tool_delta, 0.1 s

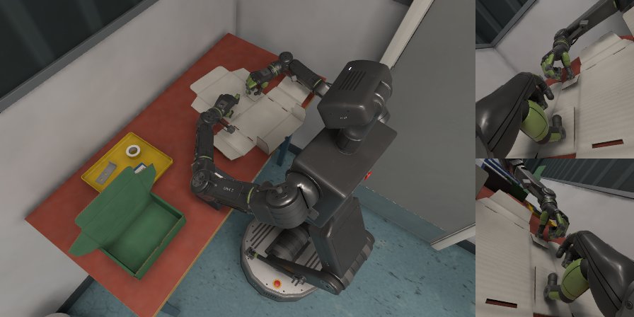R 94 1062 971, -48 82 -32, -68 -58 -45, 18, tips 16 24 106, 17 70 107, 6 44 75, -10 40 66, -21 39 60. L 20 1062 896, 31 82 49, -42 58 -70, 18, tips 16 -24 106, 17 -69 108, 6 -44 74, -10 -40 66, -22 -39 59. Base. Camera 1969, 3 86 51, 100 -3 0

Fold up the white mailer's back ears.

R499514472500500500499t500501500i500500500m500500499r500500499l500500500 L500485472500500500499t501500500i500499500m500500500r500500500l500500500 B500500500
